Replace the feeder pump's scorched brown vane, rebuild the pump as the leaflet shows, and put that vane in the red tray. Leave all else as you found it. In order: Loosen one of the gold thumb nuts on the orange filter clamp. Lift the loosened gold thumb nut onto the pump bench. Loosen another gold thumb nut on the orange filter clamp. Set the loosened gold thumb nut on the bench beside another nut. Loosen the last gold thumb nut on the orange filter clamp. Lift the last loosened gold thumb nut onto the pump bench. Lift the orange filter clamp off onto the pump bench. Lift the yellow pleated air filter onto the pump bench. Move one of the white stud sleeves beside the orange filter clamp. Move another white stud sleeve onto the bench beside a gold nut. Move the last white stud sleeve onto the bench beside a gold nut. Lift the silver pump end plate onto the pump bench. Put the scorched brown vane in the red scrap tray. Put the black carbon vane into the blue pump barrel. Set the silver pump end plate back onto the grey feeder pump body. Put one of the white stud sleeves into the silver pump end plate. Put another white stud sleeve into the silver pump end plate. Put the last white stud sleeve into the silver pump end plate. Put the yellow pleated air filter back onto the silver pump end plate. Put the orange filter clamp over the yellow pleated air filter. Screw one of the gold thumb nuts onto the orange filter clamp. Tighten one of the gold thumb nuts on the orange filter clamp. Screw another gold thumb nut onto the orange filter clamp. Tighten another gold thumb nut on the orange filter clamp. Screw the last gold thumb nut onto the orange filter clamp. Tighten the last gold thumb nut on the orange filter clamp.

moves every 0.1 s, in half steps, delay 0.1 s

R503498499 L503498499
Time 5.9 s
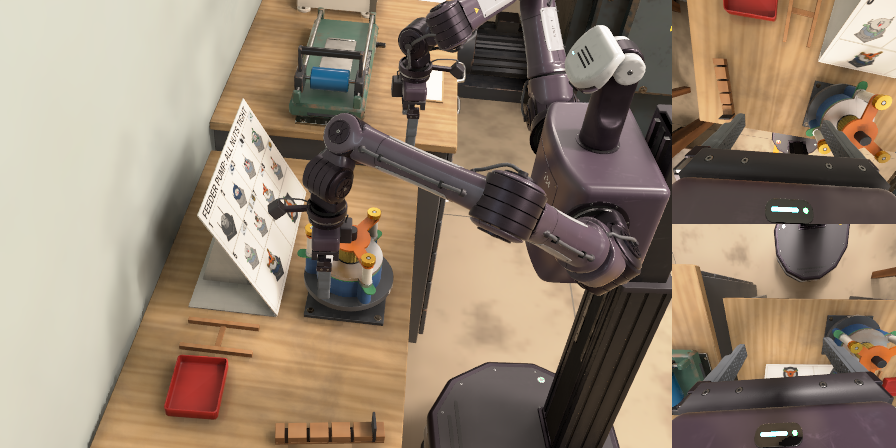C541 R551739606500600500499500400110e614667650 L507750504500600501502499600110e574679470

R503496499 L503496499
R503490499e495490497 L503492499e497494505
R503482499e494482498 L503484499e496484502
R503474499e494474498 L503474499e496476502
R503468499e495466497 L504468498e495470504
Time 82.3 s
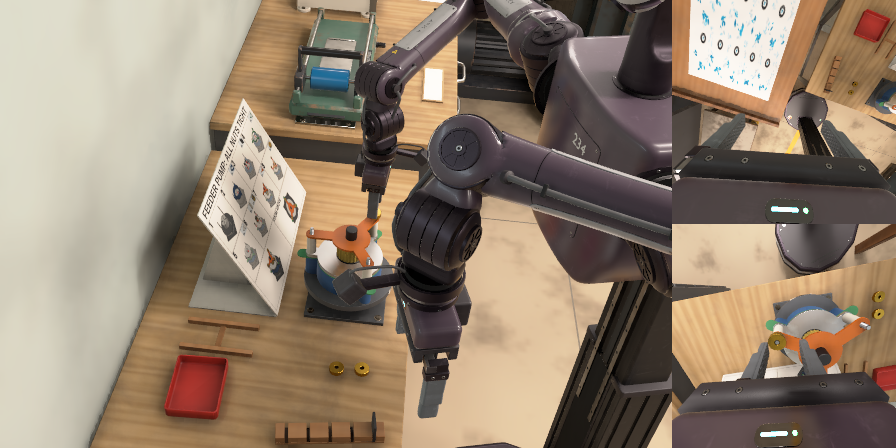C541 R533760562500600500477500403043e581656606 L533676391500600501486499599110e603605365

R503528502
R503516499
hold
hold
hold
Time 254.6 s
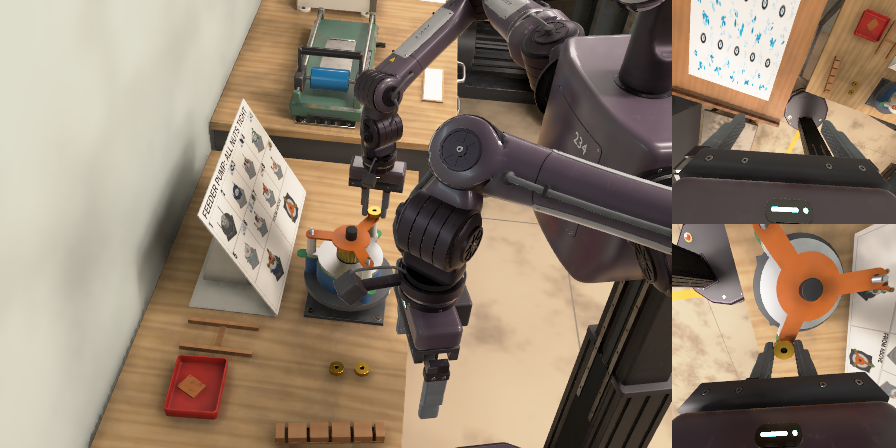C541 R533765563500600500403500526028e580657605 L533676391500600501486499599110e603604365

R500502500500608500500
R500502500500608500500
R500502500500608500500
R500502500500610500500
R500502500500610500500
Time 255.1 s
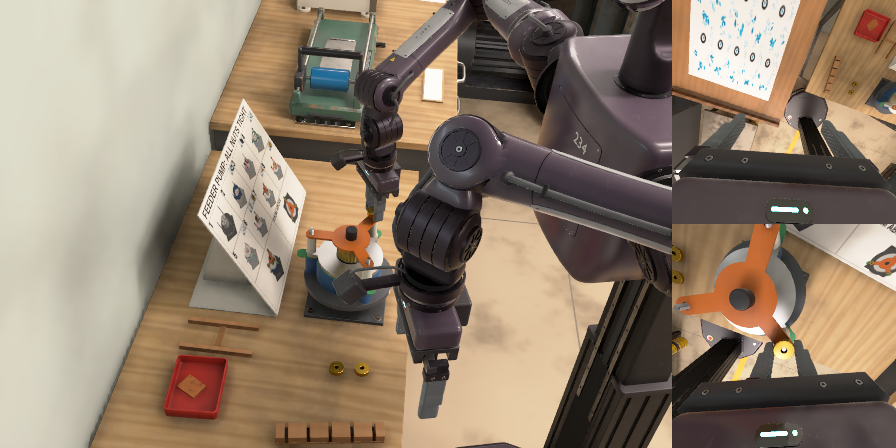C541 R533765563500600500472500596028e580657606 L533676391500600501486499599110e603604365

R500502500500608500500
R500502500500608500500
R500502500502608501500
R500502500502608501500
R500502500500610500500
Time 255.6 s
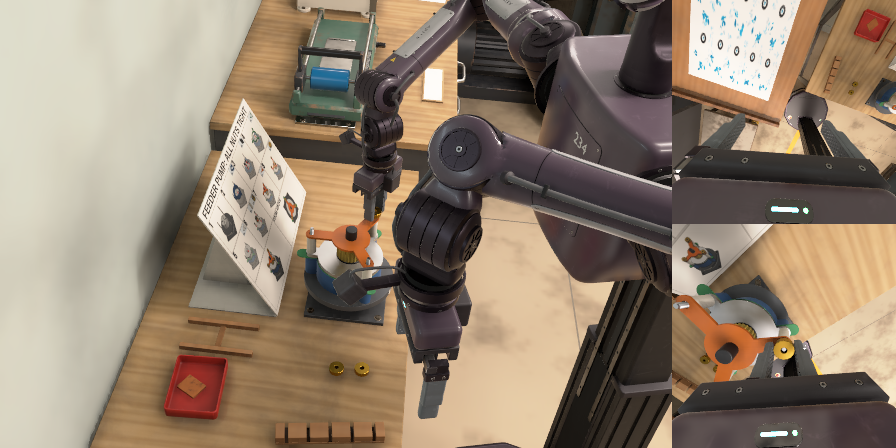C541 R533765563500600500568500573028e581657606 L533676391500600501486499599110e603604365

R500502500500610500500
R500502500500608500500
R500502500500608500500
R500502500500608500500
R500502500500608500500
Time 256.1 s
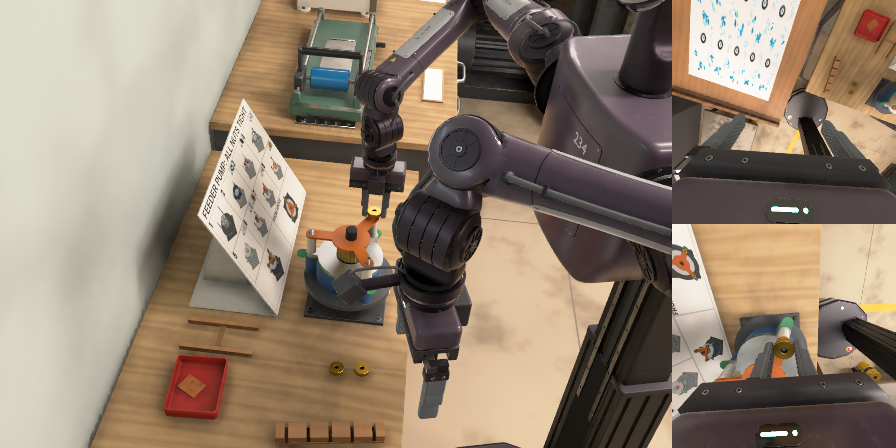C541 R533765563500600500598500479028e581657606 L533676391500600501486499599110e603604365

R500502500500608500500
R500502500500608500500
R500502500500608500500
R500502500500610500500
R500502500500610500500
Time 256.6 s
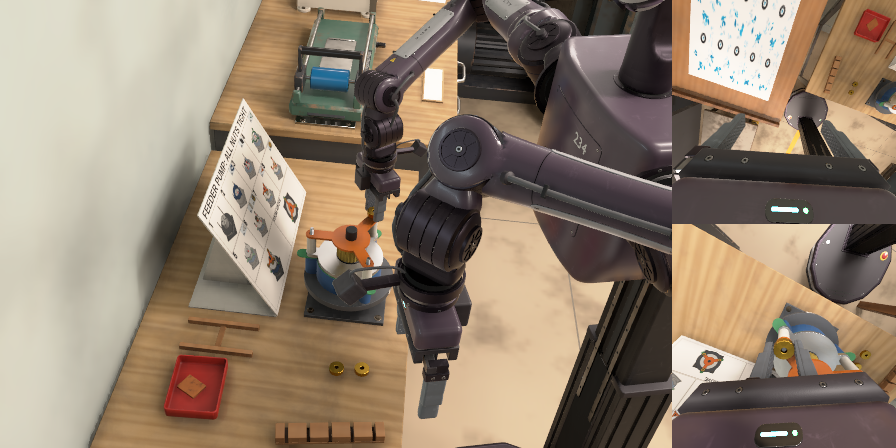C541 R533765563500600500532500405028e581657606 L533676391500600501486499599110e603604365

R500502500500600500500
R500502500500562500500
hold
hold
hold
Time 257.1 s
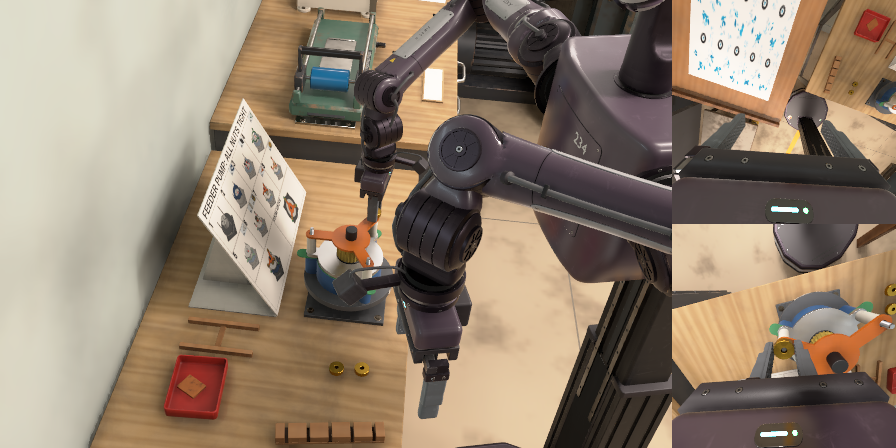C541 R533765563500600500474500403028e580658605 L533676391500600501486499599110e603604365

R500502500500502500514
R500502500500502500509
hold
hold
R503498499500474500500
R506498499500430500500
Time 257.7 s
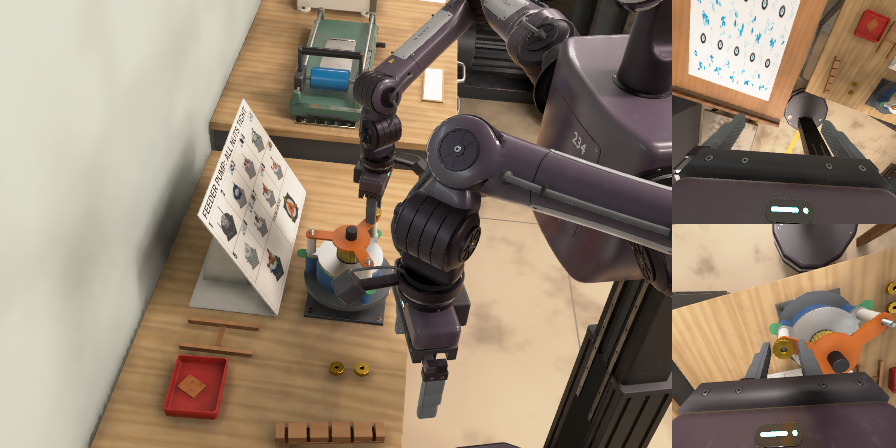C541 R532765564500600500473500404037e580658605 L533676391500600501486500599110e603604365

R504498498499402502500
R501498498499394502500
R500498500500394500500
R502498501500394500500
R503498499500392500500
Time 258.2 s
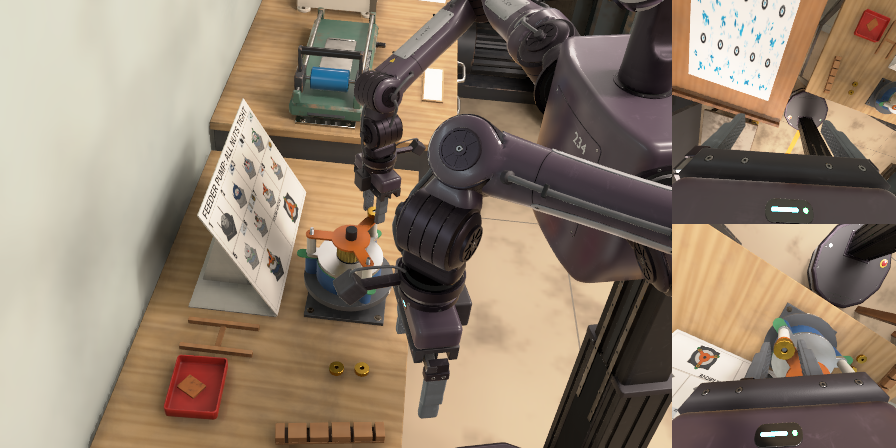C541 R533765564500600500556500417037e581658605 L533676391500600501486499599110e603604365

R503498499500392500500
R504500498500394500500
R503500499499394502500
R501498498499394502500
R501498498502394501500
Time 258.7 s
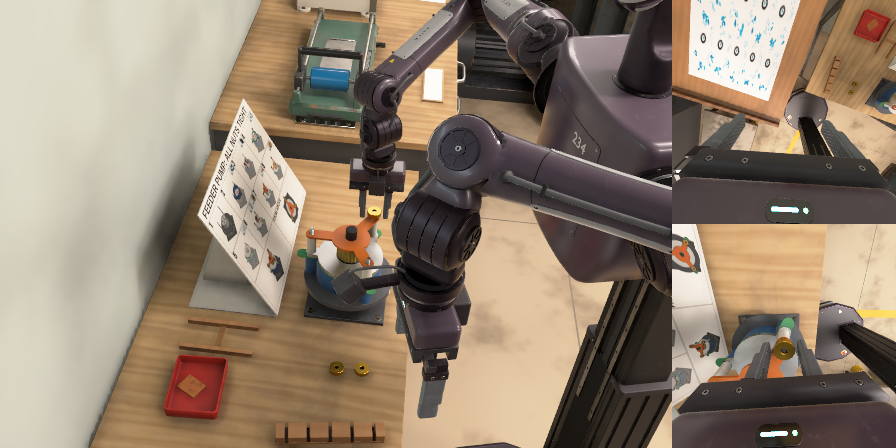C541 R533765564500600500600500506037e581658606 L533676391500600501486499599110e603604365

R503498499502392501500
R503498499500392500500
R503498499500394500500
R503500499500394500500
R503500499500392500500
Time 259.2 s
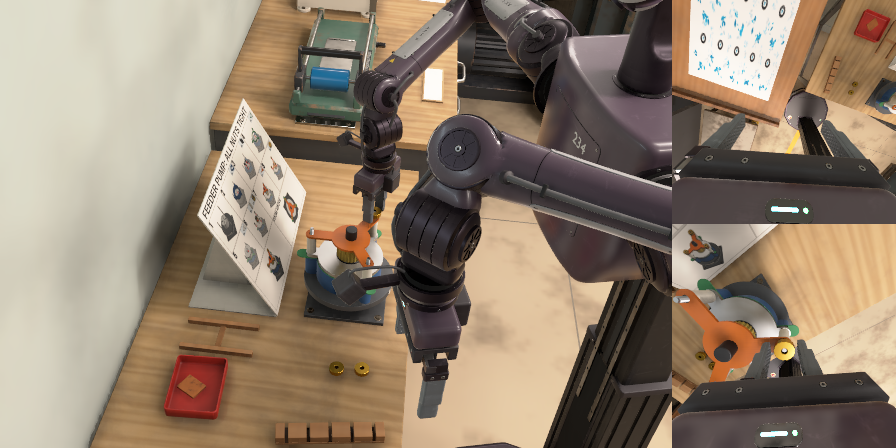C541 R533765563500600500547500589037e581658606 L533676391500600501486499599110e603604365

R503498499499392502500
R501498498499394502500
R500498500500394500500
R502498501500394500500
R503498499500394500500
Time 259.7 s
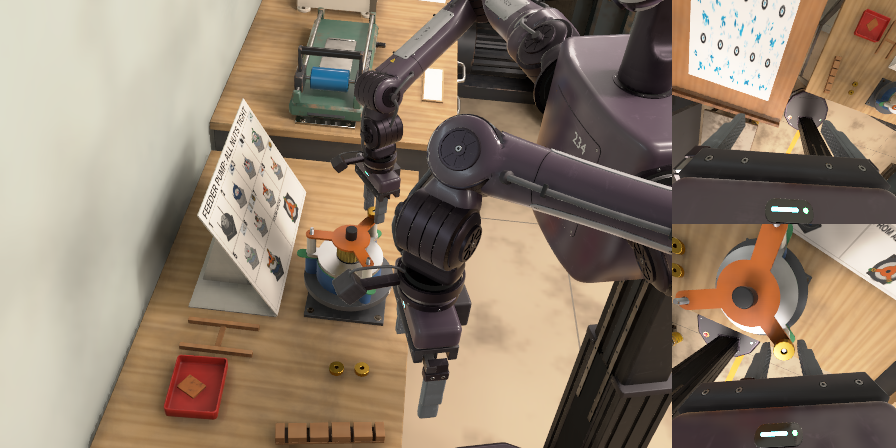C541 R533765564500600500448500585037e581658606 L533676391500600501486499599110e603604365

R503498499500392500500
R503500499500392500500
R503500499500418500500
R503498499500462500500
hold
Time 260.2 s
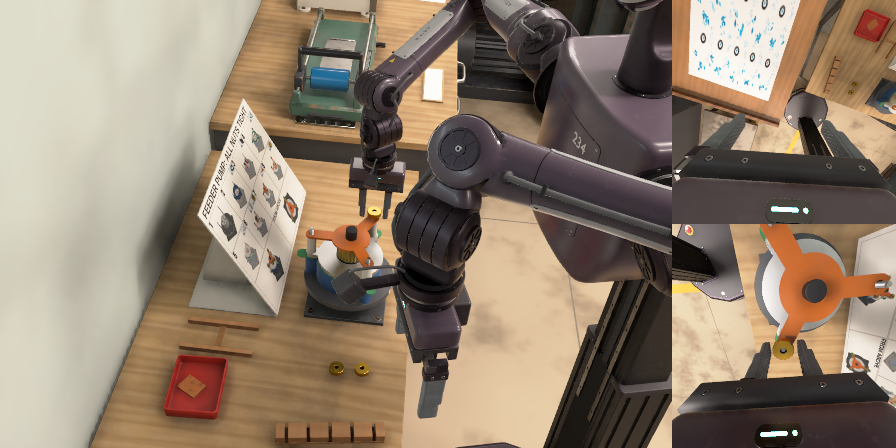C541 R533765564500600500400500506037e581658606 L533676391500600501486499599110e603604365

hold
R501498498500500500463
hold
hold
hold
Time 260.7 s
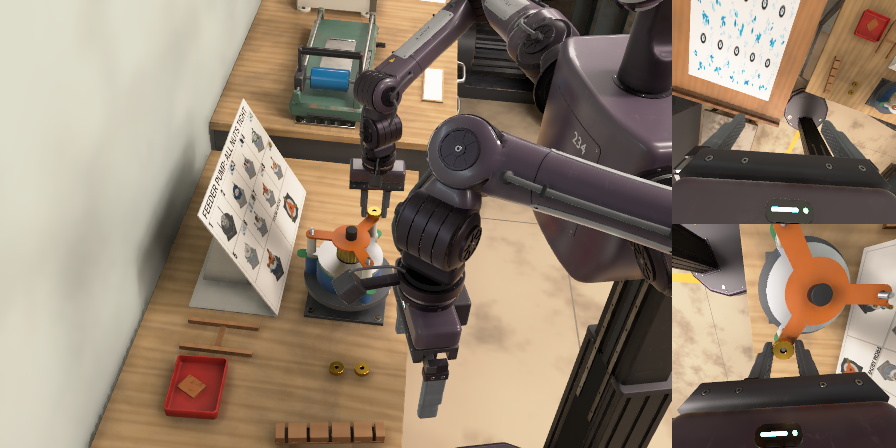C541 R533765564501600500400501502029e581658606 L533676391500600501486499599110e603604365

R500500500500508500500
R500500500500546500500
R500500500502588501500
R500500500500604500500
R500500500500608500500
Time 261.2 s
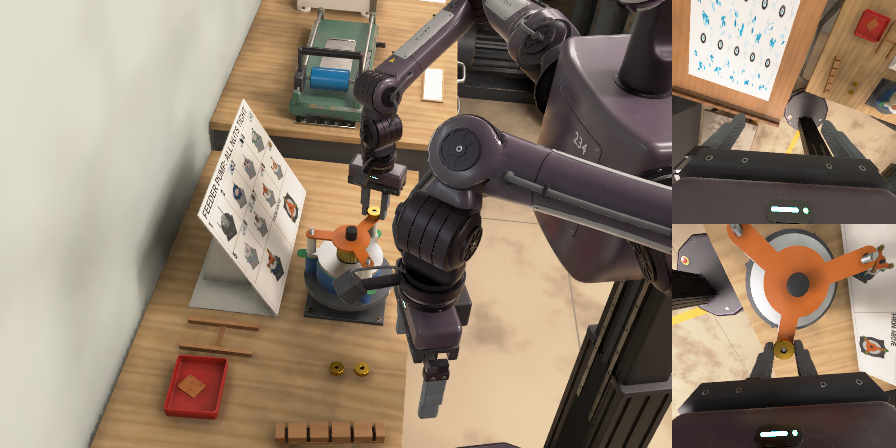C541 R533765564501600500411501545029e581658605 L533676391500600501486499599110e603604365

R500500500502608501500
R500500500502608501500
R500500500502608501500
R500500500502608501500
R500500500502608501500
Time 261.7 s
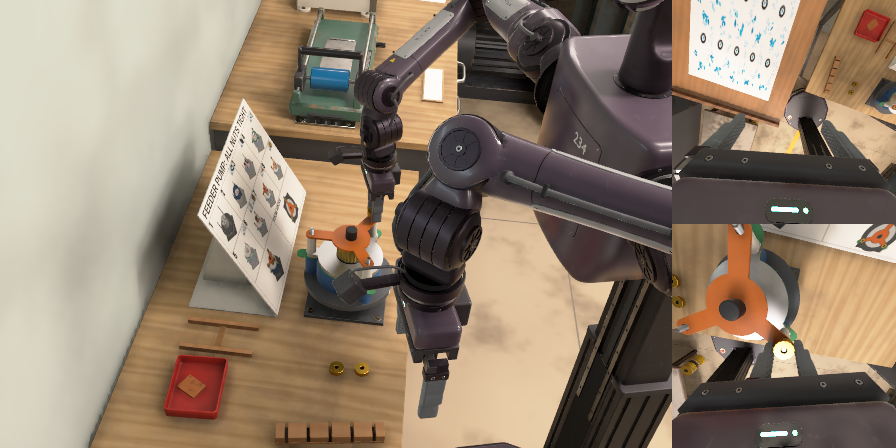C541 R533765563500600499493501600029e581658606 L533676391500600501486499599110e603604365

R500500500502608501500
R500500500502608501500
R500500500502608501500
R500500500501608498500
R500500500501608498500
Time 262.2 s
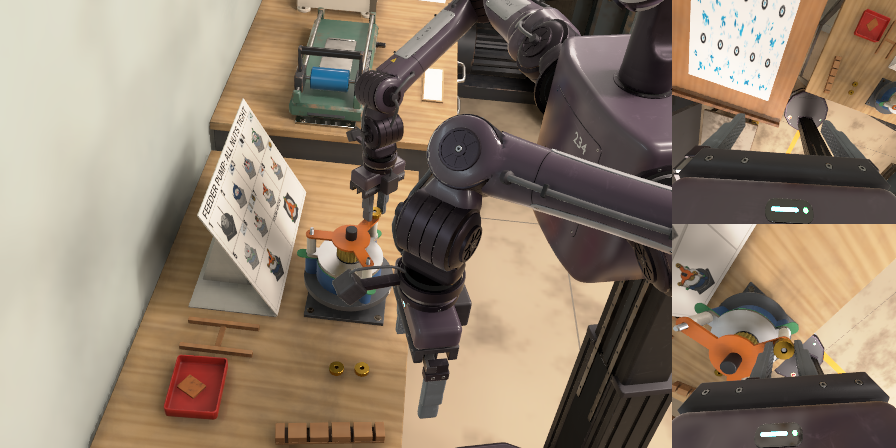C541 R533765563500600500582500557029e581658606 L533676391500600501486499599110e603604365

R500500500500608500500
R500500500500608500500
R500500500501608498500
R500500500501608498500
R500500500500608500500
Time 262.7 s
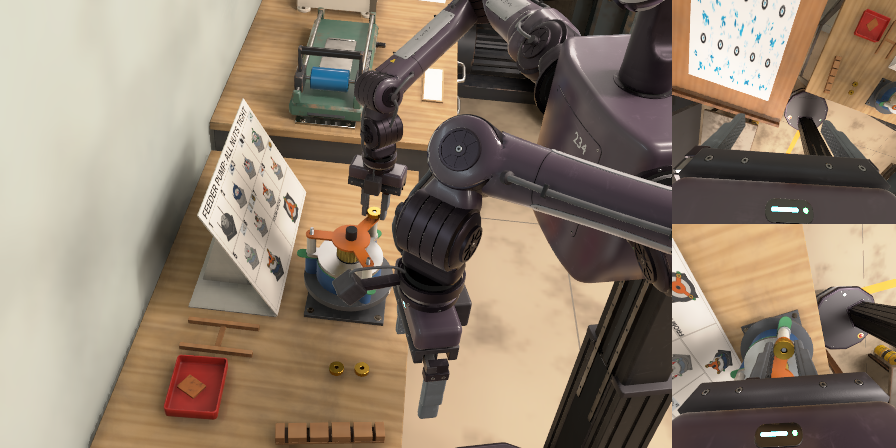C541 R533765563500600500591500458029e581659606 L533676391500600501486499599110e603604365

R500500500500606500500
R500500500500608500500
R500500500500608500500
R500500500500608500500
R500500500500600500500
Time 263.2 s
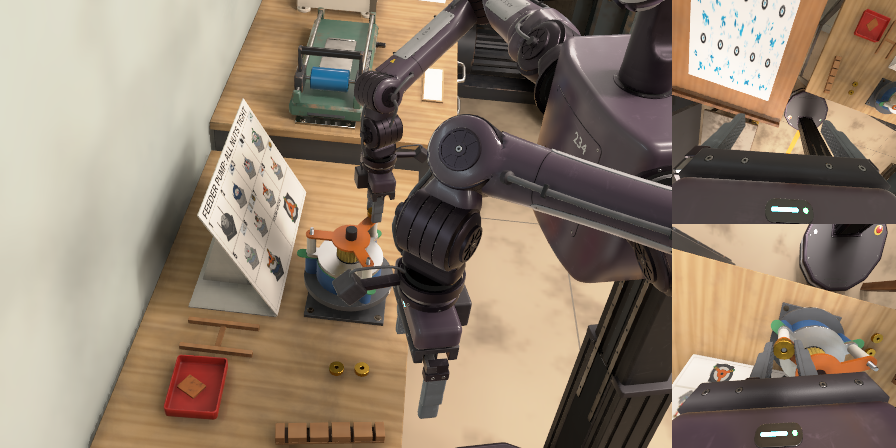C541 R533765563500600500511500401029e581659606 L533676391500600501486499599110e603604365

R500498500500562500500
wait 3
R500498500500500500515
R500498500500500500509
hold
hold
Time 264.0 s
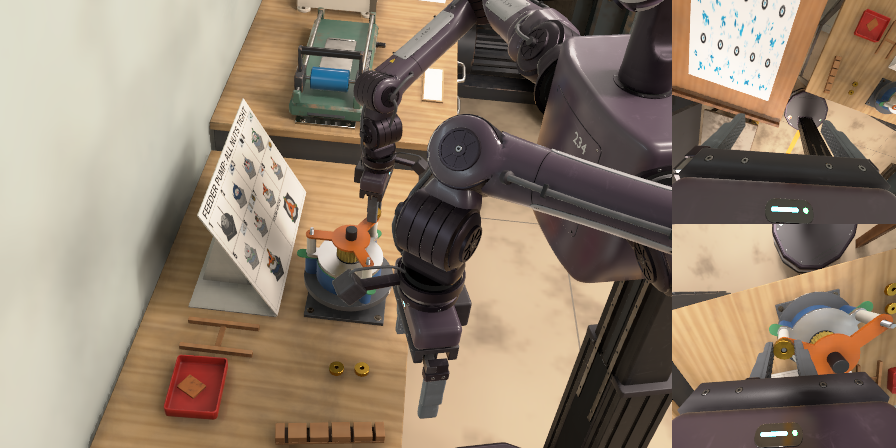C541 R533765563500600500474500404029e581659606 L533676391500600501486499599110e603604365

R503500499
hold
R506498499500476500500
R503498499502432501500
R503498499502402501500
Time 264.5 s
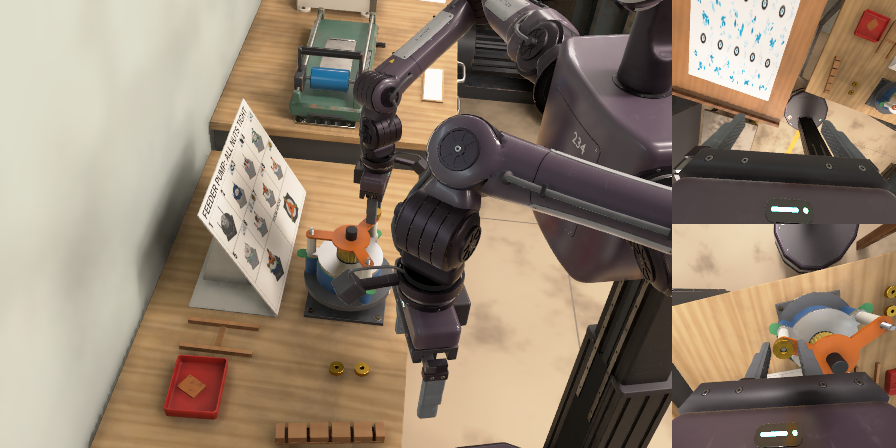C541 R533765563500600500481500402038e581659606 L533676391500600501486499599110e603604365

R503498499500394500500
R503498499500392500500
R503500499500392500500
R503500499500394500500
R501498498500394500500
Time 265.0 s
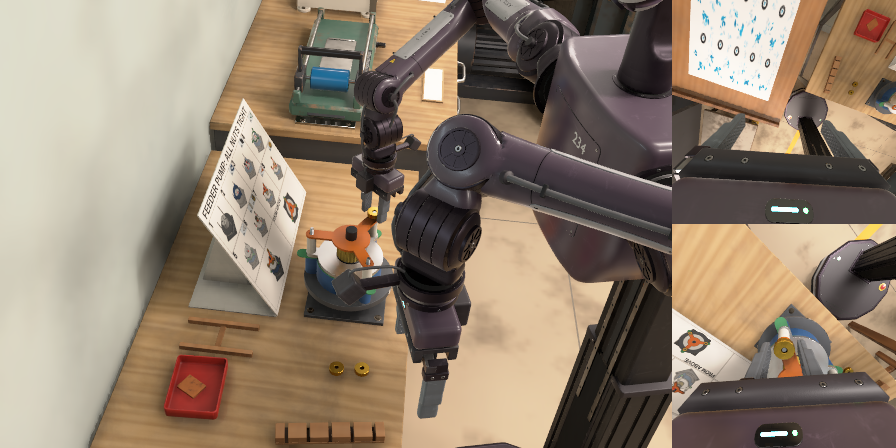C541 R533765564500600500572500431038e581659606 L533676391500600501486499599110e603604365

R501498498500392500500
R503498499500392500500
R503498499500394500500
R503498499499394502500
R503500499499392502500
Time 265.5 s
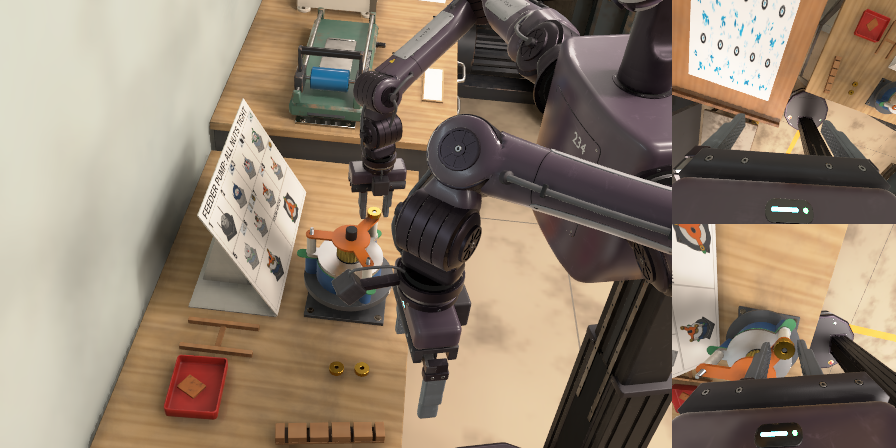C541 R533765563500600500597500526038e581659606 L533676391500600501486499599110e603604365

R503500499500392500500
R500498500500394500500
R500498500500394500500
R503498499500394500500
R503498499499392502500
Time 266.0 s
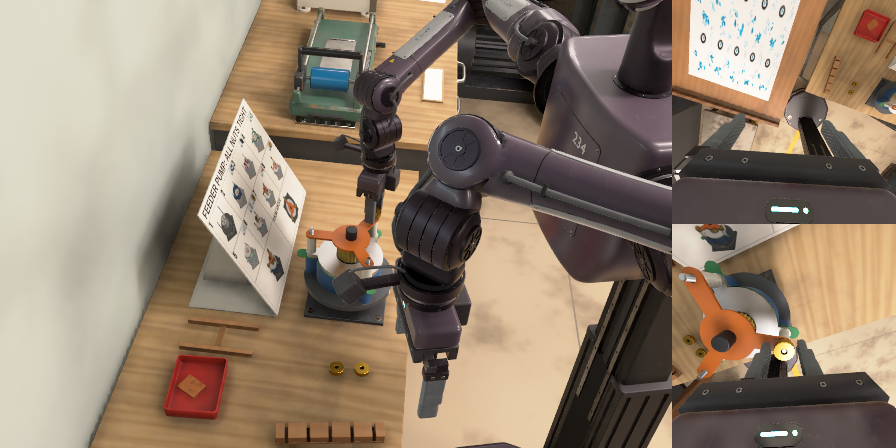C541 R532765564500600500527500596038e581659606 L533676391500600501486499599110e603604365

R503498499499392502500
R503500499500394500500
R503500499500394500500
R503498499500394500500
R503498499500392500500
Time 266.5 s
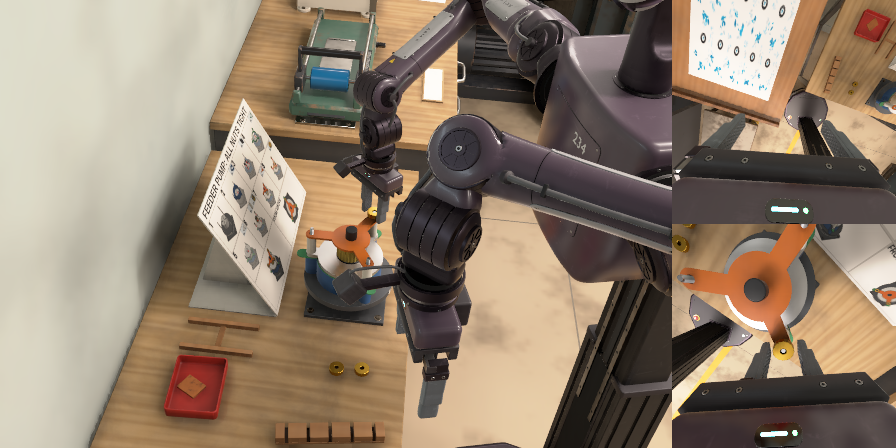C541 R533766564500600500431500573038e581659606 L533676391500600501486499599110e603604365

R501498498499392502500
R503498499499418502500
R504498501500462500500
R503500499
hold
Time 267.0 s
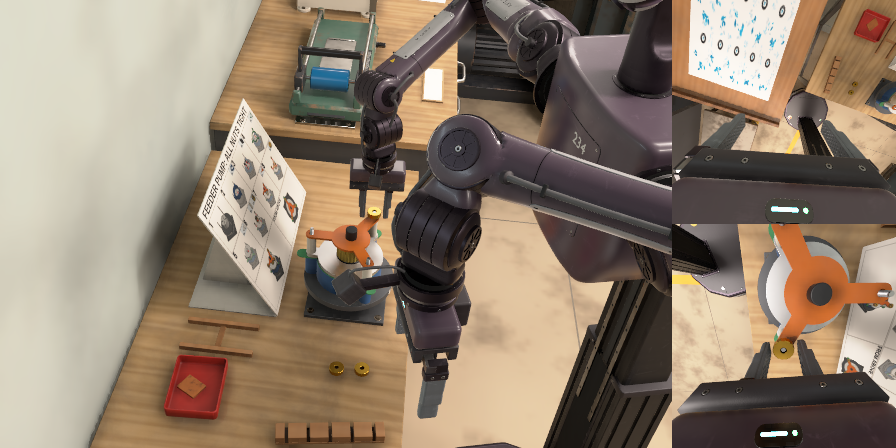C541 R533765564500600500400500502038e581659606 L533676391500600501486499599110e603604365

hold
R503498499500500500462
hold
hold
hold
hold
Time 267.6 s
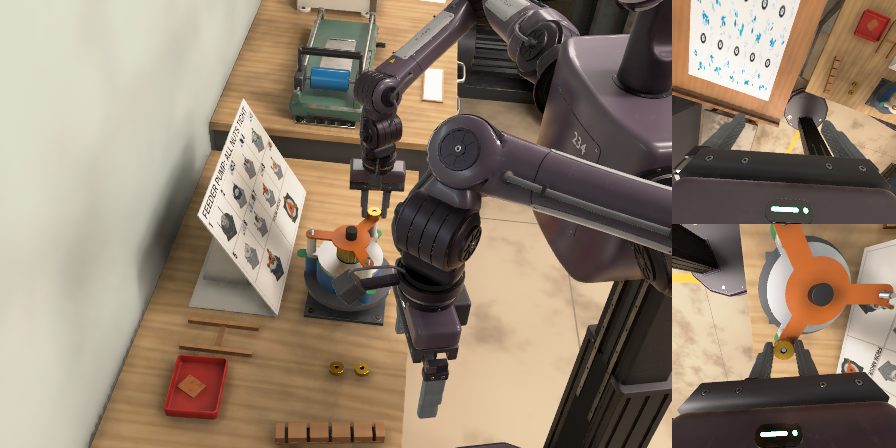C541 R533766564501600500400501502029e581659606 L533676391500600501486499599110e603604365

hold
R501498498500524500500
R501498498502568501500
R501498498502598501500
R500498500500606500500
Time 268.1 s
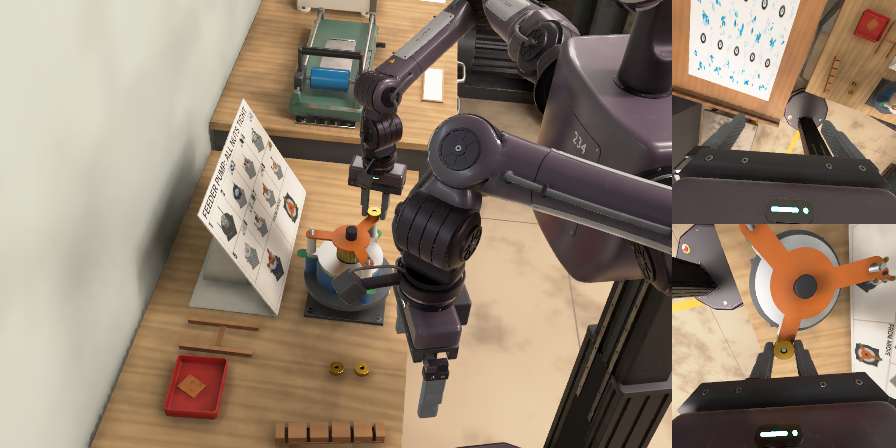C541 R533766564500600500407500536029e581659606 L533676391500600501486500599110e603604365

R500498500500608500500
R500498500500608500500
R500498500500606500500
R500498500500606500500
R500498500500608500500
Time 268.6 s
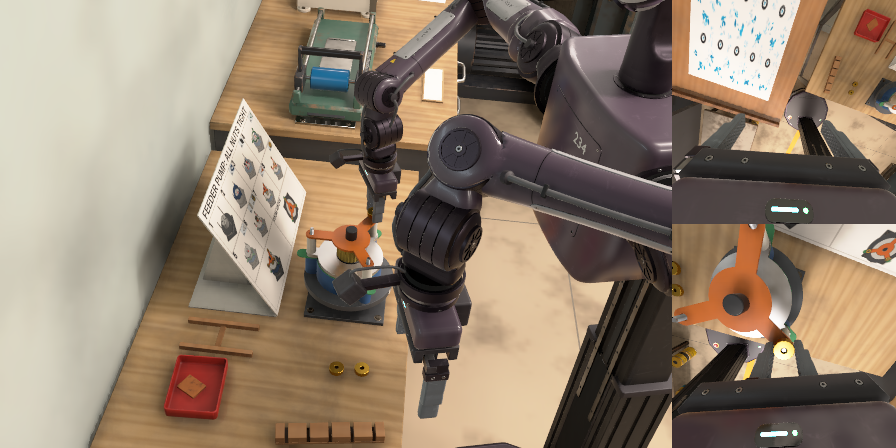C541 R533766563500600500483500598029e582659606 L533676391500600501486499599110e603604365

R500498500500608500500
R500498500500608500500
R500498500500608500500
R500498500501606498500
R500498500501606498500
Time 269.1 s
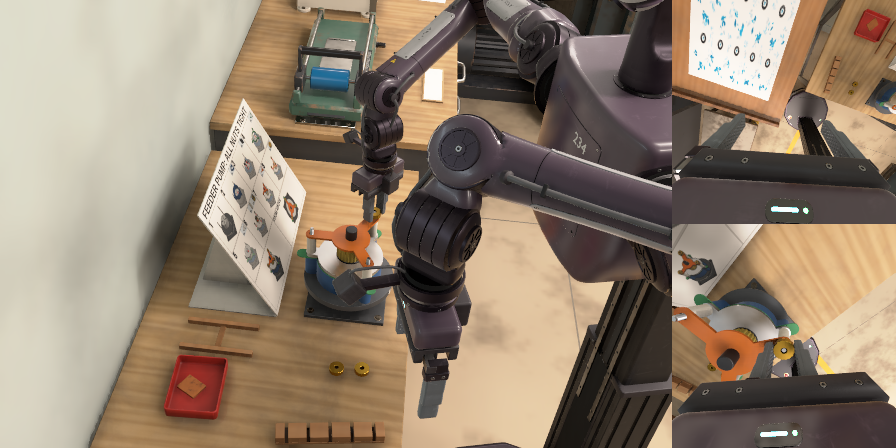C541 R533766563500600499576501565029e582659606 L533676391500600501486499599110e603604365

R500498500502608501500
R500498500503608499500
R500498500501606498500
R500498500500606500500e491498499
R500498500500608500500
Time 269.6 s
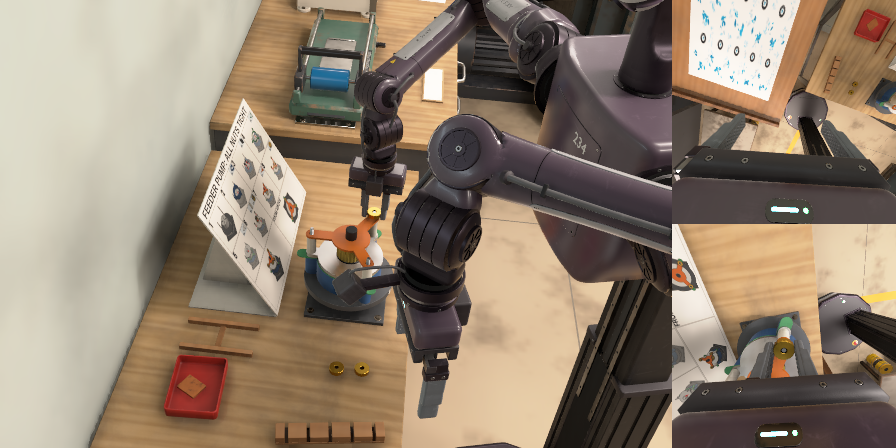C541 R533766563500600500595500468029e582660606 L533676391500600501486499599110e603604365

R500498500500608500500
R502498501500608500500
R502498501500608500500
R502498501500606500500
R502498501500606500500
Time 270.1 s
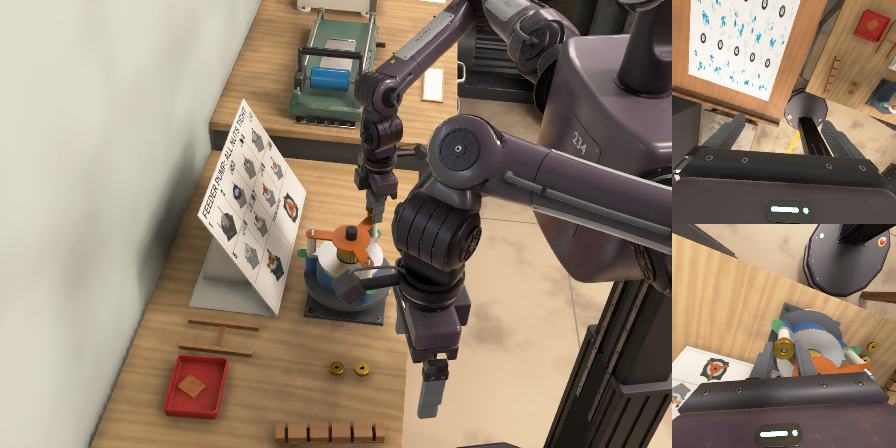C541 R533766563500600500521500402029e581659606 L533676391500600501486499599110e603604365

R502498501500582500500
R500498500500538500500
R500498500500510500500
hold
hold
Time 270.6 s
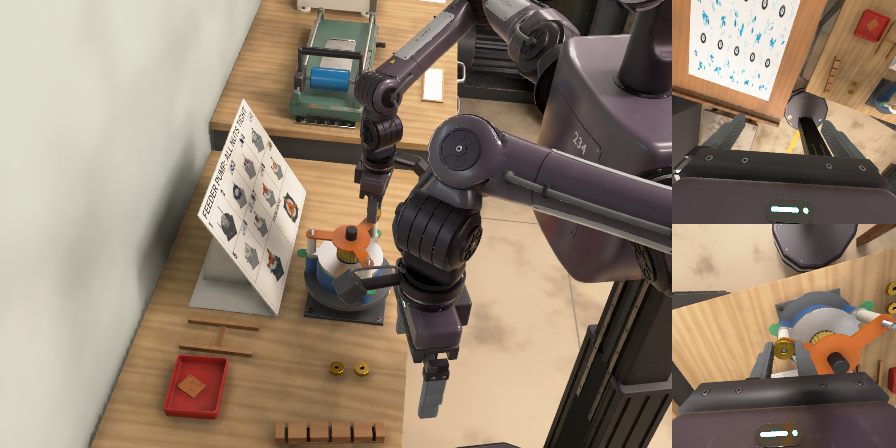C541 R533766563500600500473500404029e581659606 L533676391500600501486499599110e603604365

R500498500500500500514
R502498501500500500509
R502498501500498500500
hold
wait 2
R504498498
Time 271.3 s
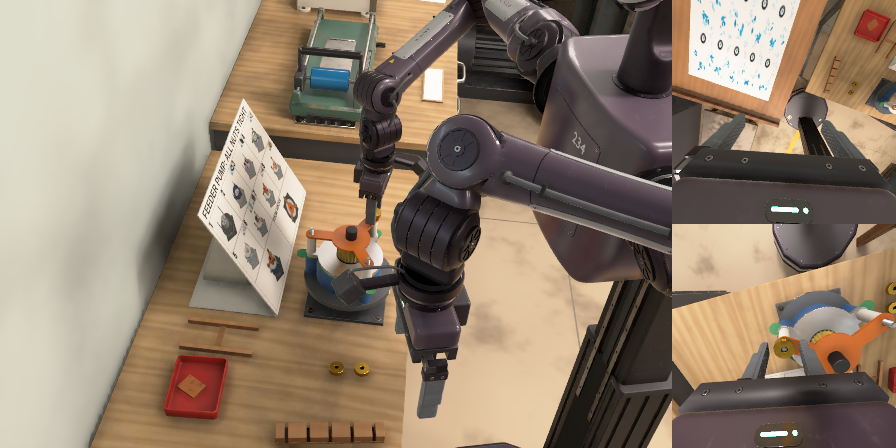C541 R532766564500600500474500404043e581659606 L533676391500600501486500599110e603604365

hold
R501500498500500500505
hold
R503498499500476500500
R503498499500432500500
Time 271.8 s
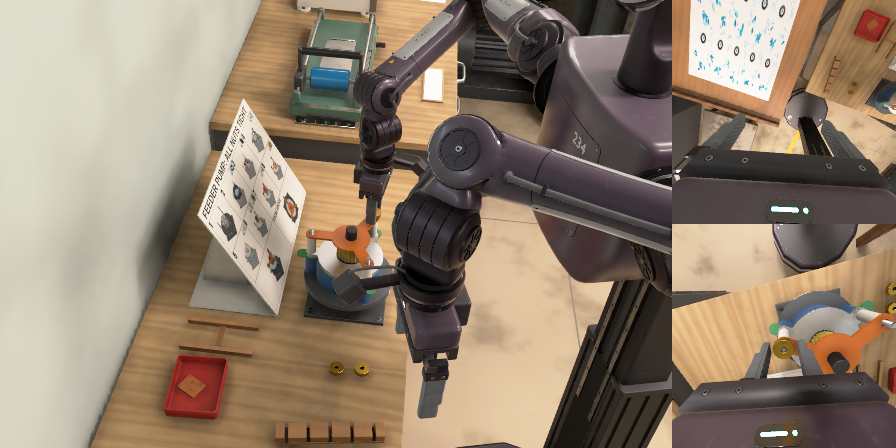C541 R532766564500600500476500403038e581659606 L533676391500600501486499599110e603604365

R503498499500402500500
R503498499500394500500
R503498499499394502500
R503500499499392502500
R503500499500392500500
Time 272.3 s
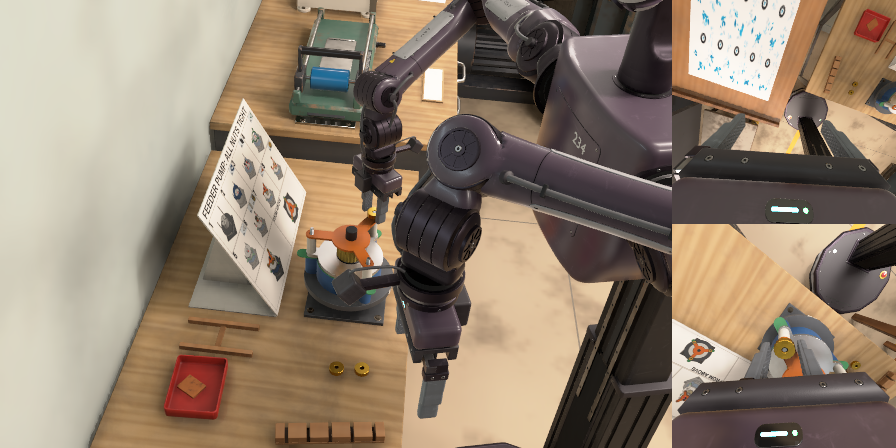C541 R533766564500600500564500423038e581659606 L533676391500600501486499599110e603604365

R503498499500394500500
R501498498500394500500
R503498499502394501500
R503498499501392503500
R503498499499392502500
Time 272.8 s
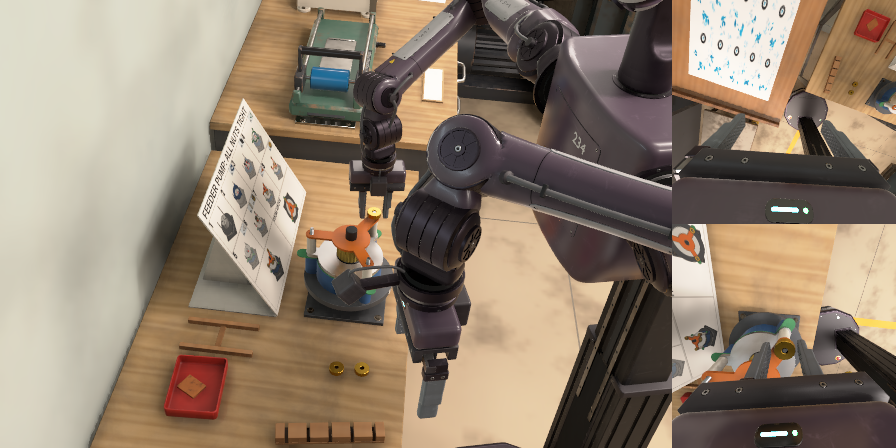C541 R533766564500600500599500516038e581659606 L533676391500600501486499599110e603604365

R503500499500394500500
R501500498500394500500
R501498498500392500500
R503498499500394500500
R503498499500394500500
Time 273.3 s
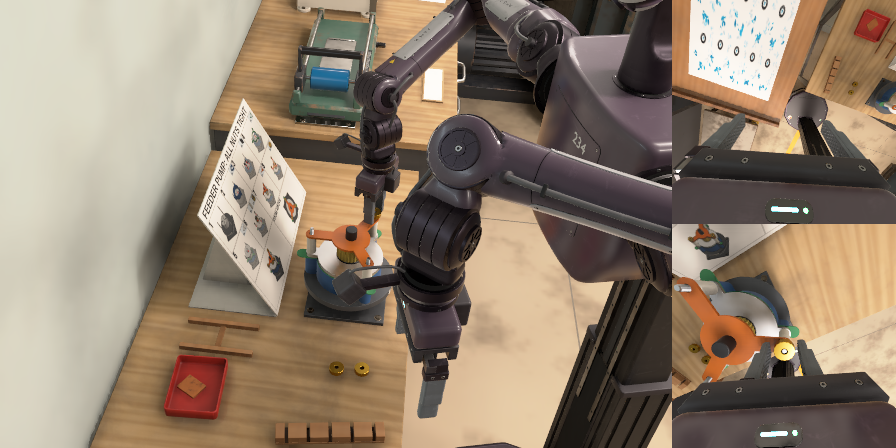C541 R533766563500600500537500593038e581659606 L533676391500600501486499599110e603604365

R503498499500394500500
R503498499499392502500
R503498499499392502500
R503500499500394500500
R501500498500394500500
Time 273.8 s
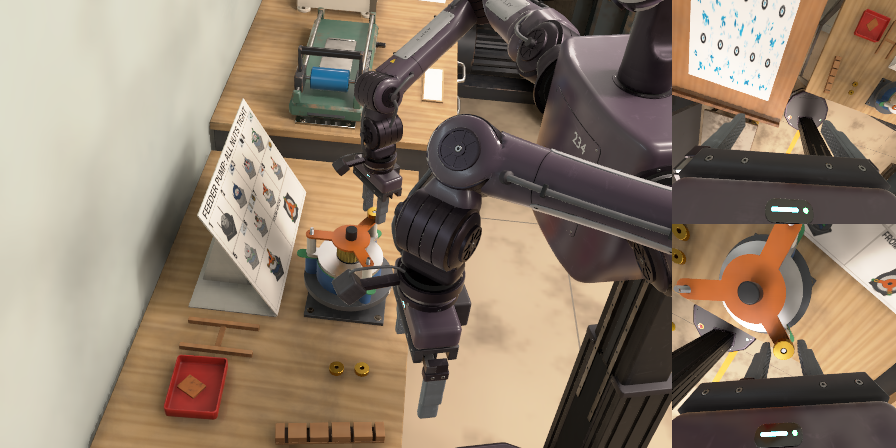C541 R533766563500600500439500579038e581659606 L533676391500600501486499599110e603604365

R501498498500392500500
R502498501500392500500
R503498499500418500500
R503498499500462500500
hold
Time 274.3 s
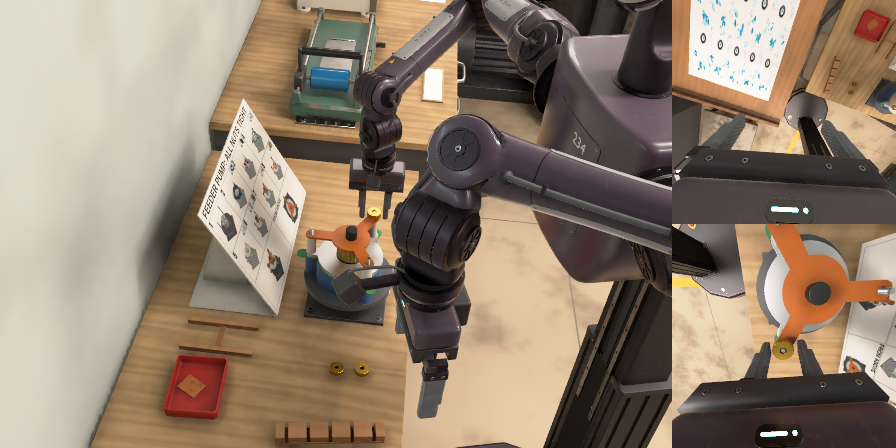C541 R533766563500600500400500503038e581659606 L533676391500600501486499599110e603604365

hold
R503500499500500500462
hold
R503498499
hold
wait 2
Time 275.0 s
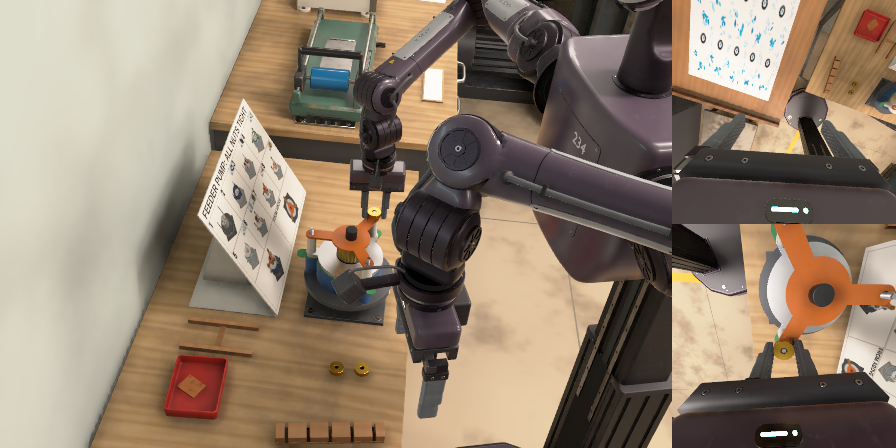C541 R533766563501600500400501502029e581659606 L533676391500600501486499599110e603604365

R500498500499508502500
R500498500499546502500
R500498500502588501500
R500498500502604501500
R500498500502606501500
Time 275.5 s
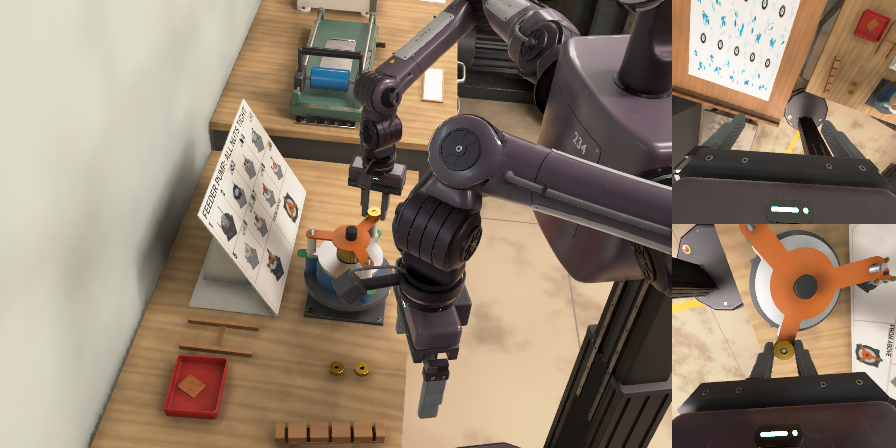C541 R533766563501600500407501536029e581659606 L533676391500600501486499599110e603604365

R500498500502608501500
R500498500502608501500
R500498500502606501500
R500498500502608501500
R500498500502608501500
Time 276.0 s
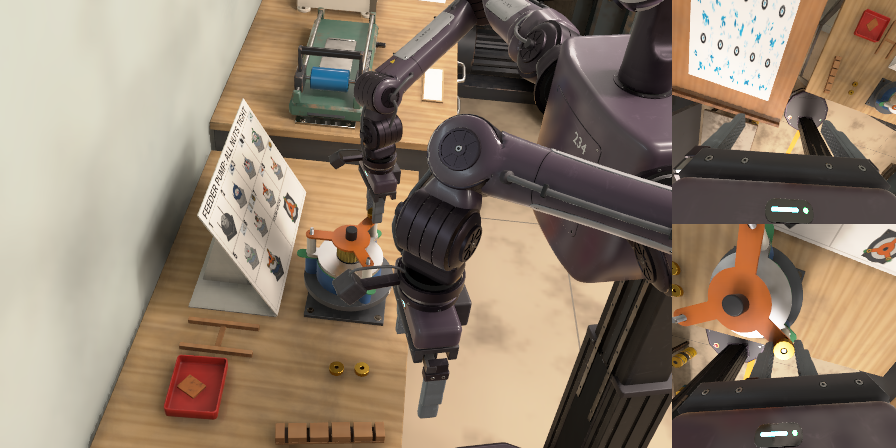C541 R533766563500600500483501599029e581659606 L533676391500600501486499599110e603604365

R500498500502606501500
R500498500500606500500
R500498500501608498500
R500498500501608498500
R500498500502606501500
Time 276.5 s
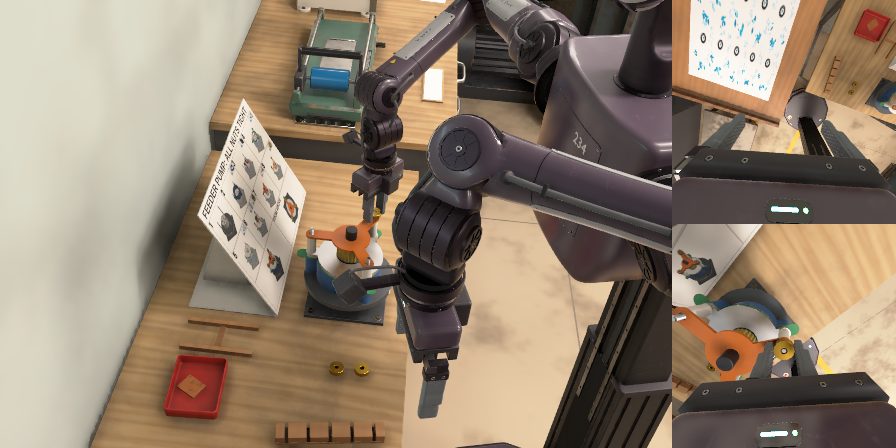C541 R533766563500600499576500565029e582659606 L533676391500600501486499599110e603604365

R500498500503608499500
R500498500501608498500e494500501
R500498500500606500500
R500498500500606500500
R500498500500608500500
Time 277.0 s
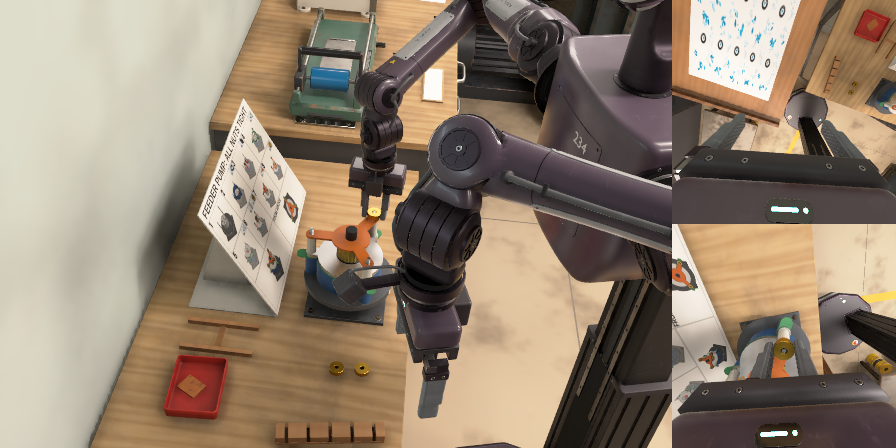C541 R533766563500600500595500468029e581659606 L533676391500600501486499599110e603604365

R500498500500608500500
R500498500500608500500
R500498500500608500500
R500498500500608500500
R502498501500600500500
